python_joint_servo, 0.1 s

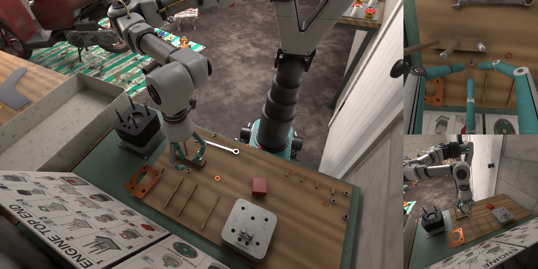R joints 78 58 -79 118 81 -92 5, 530 -265 82, 0 0 -100, 59 80 0, 29, tips 0 -19 200, 20 12 200, -18 10 200. Torso joints 321. Base. Camera 846 -64 662, -57 -25 -78, -32 94 -7
arm.servo_j([1.353, 1.020, -1.384, 2.061, 1.418, -1.598, 0.091])
arm.gripper.move(0.029)
arm.move_thumb(0.000, -0.019, 0.200)
arm.move_index(0.020, 0.012, 0.200)
arm.move_middle(-0.018, 0.010, 0.200)
torso.move(0.321)
base.move(0.000, 0.000, 0.000)

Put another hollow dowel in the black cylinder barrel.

arm.servo_j([1.331, 1.020, -1.392, 2.059, 1.394, -1.576, 0.091])
arm.gripper.move(0.025)
arm.move_thumb(0.000, -0.017, 0.199)
arm.move_index(0.018, 0.011, 0.199)
arm.move_middle(-0.016, 0.009, 0.199)
